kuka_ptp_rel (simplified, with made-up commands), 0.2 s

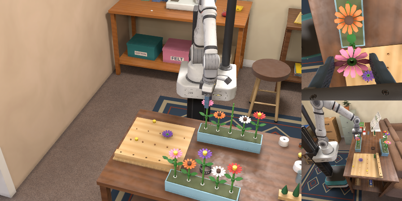R joints -9 11 117 0 52 -72, 480 67 233, -1 0 -100, 99 -17 -1, 58. Torso joints 521. Base. Camera 1943 80 1279, -80 -16 -58, -18 98 -3

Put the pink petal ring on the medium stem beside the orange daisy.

PTP_REL {A1 -0.02, A2 0.88, A3 0.74, A4 0.00, A5 -1.63, A6 0.02}
GRIP(55.3)
